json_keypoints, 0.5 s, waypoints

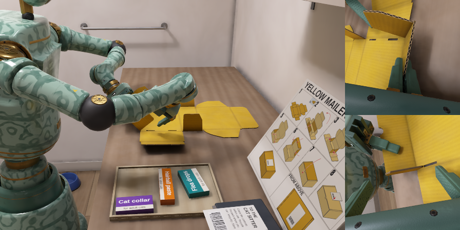R 492 -104 87, -53 56 -64, 76 -1 -65, 110. L 438 -15 39, 56 -51 -66, -75 3 -66, 3. Base. Camera 473 -1164 542, 9 91 -40, 100 -10 1
{"right": {"points": [555.9, -171.3, 162.9, 442.8, -103.2, 128.6, 541.8, -105.0, 44.5]}, "left": {"points": [371.3, 45.6, 118.2, 429.5, -15.1, 31.9, 446.6, -15.8, 46.9]}, "base": [0.0, 0.0, 0.000]}

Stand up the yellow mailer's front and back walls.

{"right": {"points": [576.1, -146.7, 225.0, 481.3, -112.7, 133.0, 606.3, -108.5, 97.6]}, "left": {"points": [429.5, 44.4, 148.7, 447.2, -15.1, 45.5, 466.3, -15.7, 51.0]}, "base": [0.0, -0.2, 0.000]}
